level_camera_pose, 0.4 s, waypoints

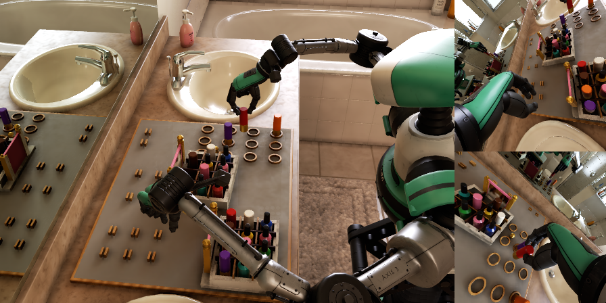R 46 812 1176, 0 100 1, -99 0 12, 17, tips 15 32 124, 24 64 125, 6 64 125, -10 43 56, -22 41 51. L -125 767 696, 0 100 1, 39 1 -92, 14, tips 15 -32 124, 24 -61 125, 6 -61 126, -10 -40 66, -21 -40 59. Base. Camera 972, 0 64 77, 100 1 0
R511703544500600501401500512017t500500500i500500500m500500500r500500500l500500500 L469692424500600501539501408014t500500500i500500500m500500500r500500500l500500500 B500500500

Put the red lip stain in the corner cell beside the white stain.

R492696532500600500415500553002t501515495i499492498m500493497l501500500 Lr500500499l500500499
